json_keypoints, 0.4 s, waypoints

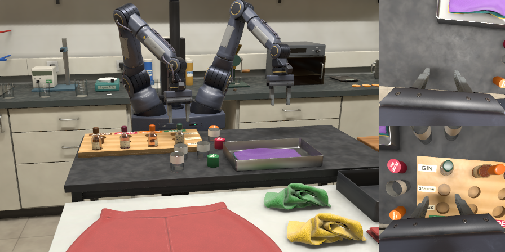R 390 -32 110, 13 2 -99, 15 -99 0, 64. L 355 422 156, 17 0 -99, -1 -100 0, 59. Base. Camera 2005 -222 550, -95 14 -28, 15 99 -1
{"right": {"points": [373.7, -34.0, 228.8, 383.6, 9.4, 109.8, 396.2, -73.3, 110.1]}, "left": {"points": [334.9, 422.2, 274.5, 354.9, 382.3, 156.2, 356.0, 461.7, 156.3]}, "base": [0.0, 0.0, 0.000]}

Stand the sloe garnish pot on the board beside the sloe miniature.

{"right": {"points": [439.8, 111.5, 214.7, 449.4, 155.0, 95.7, 462.9, 72.4, 96.0]}, "left": {"points": [334.6, 422.4, 274.4, 354.8, 382.5, 156.2, 355.9, 461.9, 156.3]}}
